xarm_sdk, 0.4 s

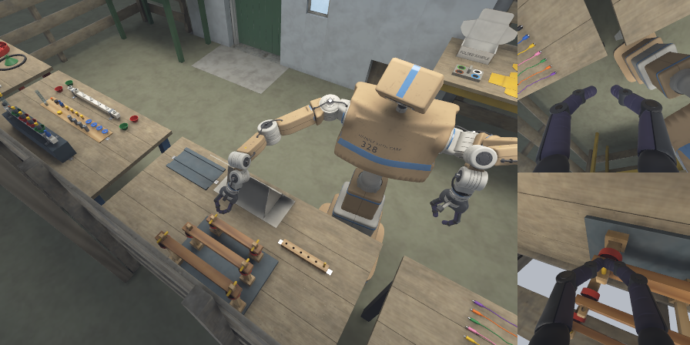R 546 -598 1003, 38 -34 -86, 14 94 -31, 0, tips 0 -7 146, 0 5 147. L 308 261 1204, 2 4 -100, -53 -85 -5, 20, tips 0 19 146, 0 -18 147. Base. Camera 1079 -74 2200, -54 -30 -79, -45 89 -4
right.set_servo_cartesian([546.1, -598.4, 1002.7, -160.3, 24.0, -179.9])
right.set_gripper_position(0)
right.move_thumb(0.0, -6.6, 146.0)
right.move_index(0.0, 5.1, 146.7)
left.set_servo_cartesian([307.7, 261.2, 1203.6, -177.3, 0.2, -31.8])
left.set_gripper_position(138)
left.move_thumb(0.0, 18.7, 145.8)
left.move_index(0.0, -18.3, 146.8)
base.move(0.0, 0.0, 0.0)

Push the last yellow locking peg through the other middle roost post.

right.set_servo_cartesian([537.2, -593.7, 1021.3, -160.4, 23.9, -179.9])
right.move_thumb(0.0, -3.6, 145.0)
right.move_index(0.0, -0.4, 144.7)
left.set_servo_cartesian([307.3, 260.9, 1203.8, -177.4, 0.1, -31.8])
left.set_gripper_position(141)
left.move_thumb(0.0, 19.0, 145.8)
left.move_index(0.0, -18.6, 146.9)
base.move(0.0, 0.2, 0.0)
